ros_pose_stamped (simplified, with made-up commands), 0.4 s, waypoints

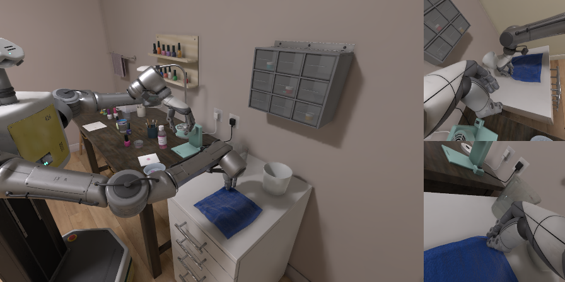R 793 26 11, 1 9 -100, 24 97 9, 2, tips 16 36 135, 25 52 135, 6 57 137, -11 52 132. L 589 109 240, 0 0 -100, -98 21 0, 31, tips 15 -27 134, 25 -74 135, 6 -74 135, -11 -75 131. Camera 642 -679 603, 9 88 -46, 100 -9 3
right_pose: {position: {x: 0.7930, y: 0.0262, z: 0.0109}, orientation: {x: 0.123, y: 0.991, z: 0.046, w: 0.001}}
right_gripper: {position: 0.0023}
right_thumb: {thumb_x: 0.0161, thumb_y: 0.0363, thumb_z: 0.1354}
right_index: {index_x: 0.0247, index_y: 0.0522, index_z: 0.1349}
right_middle: {middle_x: 0.0062, middle_y: 0.0574, middle_z: 0.1370}
right_ring: {ring_x: -0.0111, ring_y: 0.0518, ring_z: 0.1316}
left_pose: {position: {x: 0.5895, y: 0.1093, z: 0.2397}, orientation: {x: -0.628, y: 0.778, z: 0.000, w: 0.001}}
left_gripper: {position: 0.0311}
left_thumb: {thumb_x: 0.0147, thumb_y: -0.0271, thumb_z: 0.1338}
left_index: {index_x: 0.0249, index_y: -0.0743, index_z: 0.1352}
left_middle: {middle_x: 0.0063, middle_y: -0.0744, middle_z: 0.1352}
left_ring: {ring_x: -0.0111, ring_y: -0.0752, ring_z: 0.1313}

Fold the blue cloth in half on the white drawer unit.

right_pose: {position: {x: 0.7939, y: 0.0307, z: 0.0015}, orientation: {x: 0.105, y: 0.993, z: 0.051, w: 0.004}}
right_gripper: {position: 0.0000}
right_thumb: {thumb_x: 0.0181, thumb_y: 0.0572, thumb_z: 0.1285}
right_index: {index_x: 0.0227, index_y: 0.0441, index_z: 0.1314}
right_middle: {middle_x: 0.0058, middle_y: 0.0496, middle_z: 0.1329}
right_ring: {ring_x: -0.0111, ring_y: 0.0525, ring_z: 0.1316}
left_pose: {position: {x: 0.5893, y: 0.1096, z: 0.2397}, orientation: {x: -0.628, y: 0.778, z: 0.000, w: 0.001}}
left_thumb: {thumb_x: 0.0145, thumb_y: -0.0268, thumb_z: 0.1338}
left_index: {index_x: 0.0244, index_y: -0.0745, index_z: 0.1358}
left_middle: {middle_x: 0.0063, middle_y: -0.0739, middle_z: 0.1354}
left_ring: {ring_x: -0.0112, ring_y: -0.0751, ring_z: 0.1313}
